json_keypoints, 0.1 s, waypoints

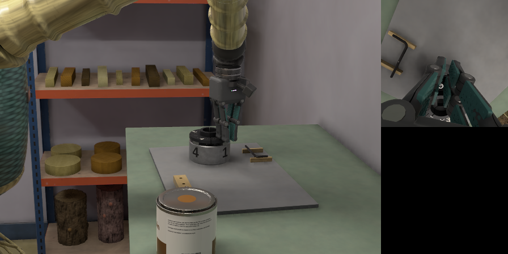R 683 20 97, 1 0 -100, -96 -27 -1, 9. Base. Camera 300 -1291 517, 21 94 -29, 98 -21 2
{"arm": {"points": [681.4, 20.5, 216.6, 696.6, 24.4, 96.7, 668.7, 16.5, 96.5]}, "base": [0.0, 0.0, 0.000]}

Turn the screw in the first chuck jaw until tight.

{"arm": {"points": [667.3, 22.2, 217.2, 681.0, 17.5, 97.3, 655.4, 26.4, 97.2]}, "base": [0.6, 0.0, 0.000]}
